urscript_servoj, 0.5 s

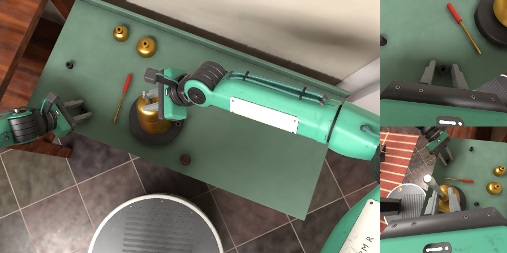R joints 92 31 -113 102 116 -35 -44, 542 14 236, -7 64 -77, 99 11 0, 20. L joints 65 55 -114 100 34 -13 35, 545 240 18, 43 -48 -77, -75 -66 0, 36. Torso joints 691. Base. Camera 368 -99 1081, 14 1 -99, 9 -100 1
servoj([1.6043, 0.5372, -1.9682, 1.7766, 2.0190, -0.6022, -0.7646]) # right
rq_move(208) # right
servoj([1.1304, 0.9615, -1.9813, 1.7407, 0.5974, -0.2207, 0.6023]) # left
rq_move(171) # left
set_torso([0.691])
set_base([0.000, 0.000, 0.0000])

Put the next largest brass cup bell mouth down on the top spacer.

servoj([1.6005, 0.5374, -1.9684, 1.7742, 2.0175, -0.6021, -0.7666]) # right
rq_move(167) # right
servoj([1.1260, 0.9610, -1.9791, 1.7384, 0.5961, -0.2193, 0.6028]) # left
rq_move(255) # left
set_base([0.000, 0.000, -0.0003])
